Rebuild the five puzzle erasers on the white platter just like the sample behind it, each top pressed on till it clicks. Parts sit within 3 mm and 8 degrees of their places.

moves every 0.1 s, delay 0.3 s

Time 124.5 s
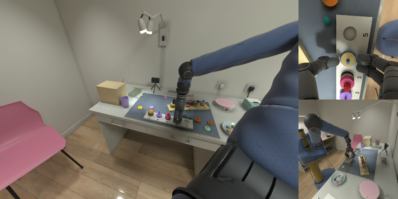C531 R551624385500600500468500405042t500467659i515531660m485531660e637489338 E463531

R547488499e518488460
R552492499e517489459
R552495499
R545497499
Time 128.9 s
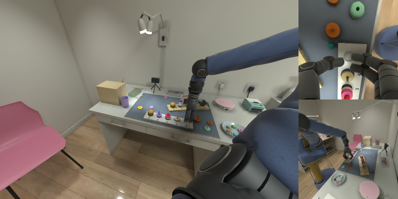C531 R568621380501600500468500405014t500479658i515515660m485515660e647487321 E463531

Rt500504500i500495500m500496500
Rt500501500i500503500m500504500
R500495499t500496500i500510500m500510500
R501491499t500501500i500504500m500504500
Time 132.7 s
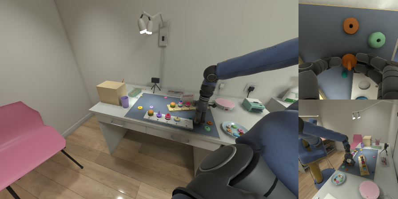C531 R590630386500600500468500405033t500472659i515528660m485527660e652489314 E463531

R500495499
R499491499
R497485498i500498500
R493480497t500501500
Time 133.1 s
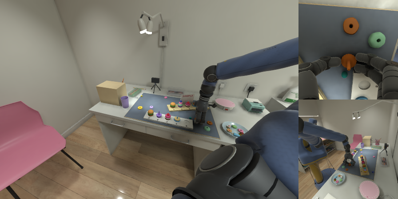C531 R590630386500600500468500405033t500471658i515527660m485526660e652489314 E463531

R482480494
R471483491t500504501i500496501m500496501
R465489488t500505501i500496501
R464494488i500495500m500496500
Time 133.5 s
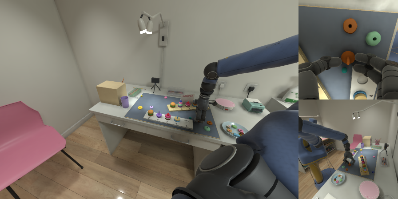C531 R588624386500600500468500405030t500472658i515525660m485525659e651486312 E463531

R469498490t500504500i500495500m500495500
R476500492t500503500i500495500m500495500
R487500495t500503500i500495500m500495500
Rt500503500i500495500m500495500
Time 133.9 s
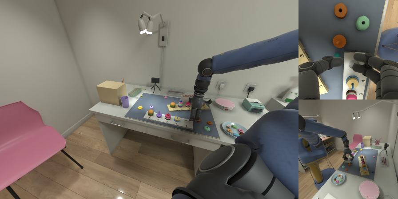C531 R575620382501600500468501405022t500477659i515521660m485521660e649487317 E463531

R500498499t500504500i500495500m500495500
Rt500504500i500495500m500495500
Rt500504500i500495500m500495500
Rt500504500i500495500m500495500
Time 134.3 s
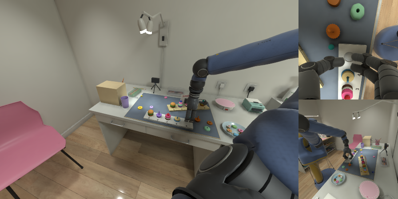C531 R569620380501600500468500405013t500480659i515516660m485516660e648488321 E463531

Rt500500499i500502500m500502500
R501495498500499500500t500496500i500508500m500508500
R502490498500498500500t500500499i500503500m500503500
R511488499500495500500t500493500i500509500m500509500
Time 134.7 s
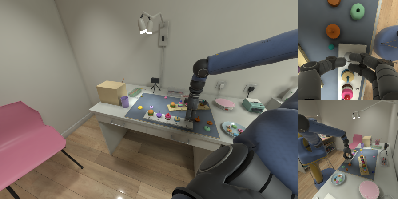C531 R569620380500600500468500405003t500485659i515510660m485510660e648488321 E463531

R522488499500492500500t500486502i500515500m500515500
R533491499500489500500t500485500i500516500m500516500
R539494499501486500500
R542497498500483500500
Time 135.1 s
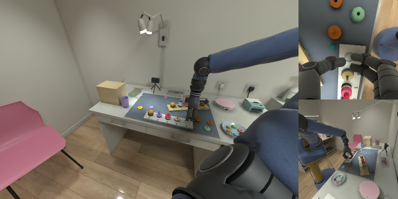C531 R571617380500600500472500404010t500483658i515515660m485515660e649486317 E463531

R542499498500483500500t500498500
R542502499500484500500t500499500
R543505499501484499500
R539509499501486499500
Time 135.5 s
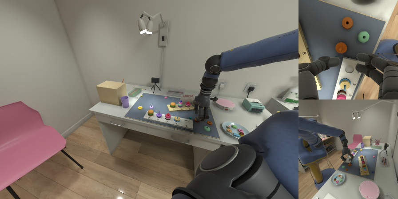C531 R586615380500600500492500400040t500468658i515530660m485531660e651482304 E463531

R530512499500489499500
R519513500500494500500
R509511499
R502506499
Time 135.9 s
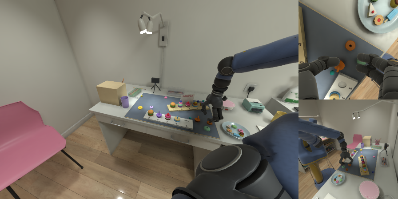C531 R604618380500600500515500401041t500467658i515531660m485531660e653479295 E463531

R499501499501500499500
hold
hold
R500505500
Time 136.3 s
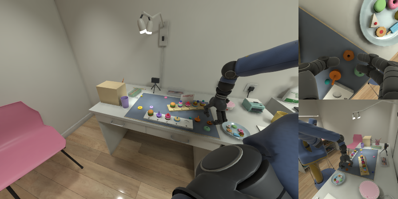C531 R610623380499600500520500402041t500467658i515531660m485531660e654481295 E463531

R500512500
R500516499
R500515499
R500510499
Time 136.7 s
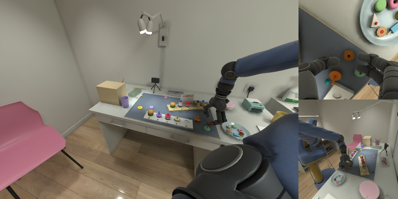C531 R610624380500600501520501402041t500467658i515531660m485531660e654481296 E463531

R499505499
hold
hold
Rt500505500i500495499m500495499
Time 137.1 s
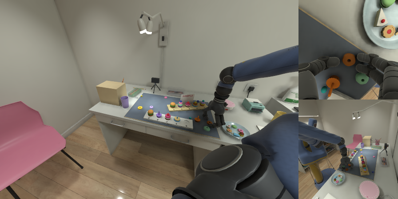C531 R610630380500600500520500402041t500467658i515531660m485531660e655484299 E463531

Rt500506500
Ri500495500m500495500
Rt500503500i500495500m500495500
Rt500502500i500495500m500495500
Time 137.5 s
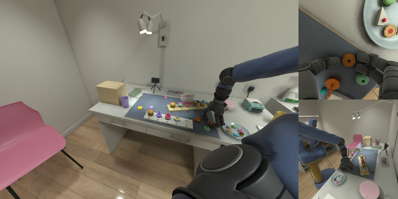C531 R610631380500600500520500402037t500469658i515529660m485529660e655485299 E463531

Rt500502500i500495500m500495500
Rt500499500i500499500m500499500
Rt500500499i500499499
Rt500501499i500499499m500499499
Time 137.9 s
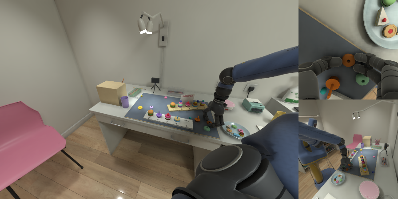C531 R610631380500600501520501402028t500473659i515524660m485524660e655485299 E463531

R500495499t500503499i500497499m500498499
R499490499
R497482499500502500500
R492475500500504500500m500497499
R481471501500507500500
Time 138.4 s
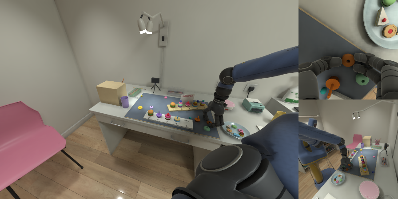C531 R610630380500600500520500402028t500473658i515523660m485523660e655484299 E463531

R469472502500510500500
R459479503499512500500
R452486504499513500500
R449492504499513500500
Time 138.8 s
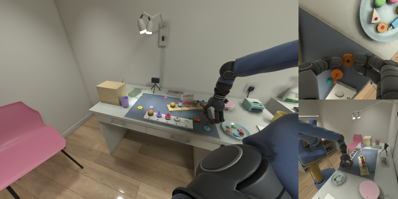C531 R606621380500600501514501401027t500473659i515523660m485523660e653481296 E463531

R449494503500514500500
R450495503500514501500
R449496503500513501500
R451497504500512501500e487512539
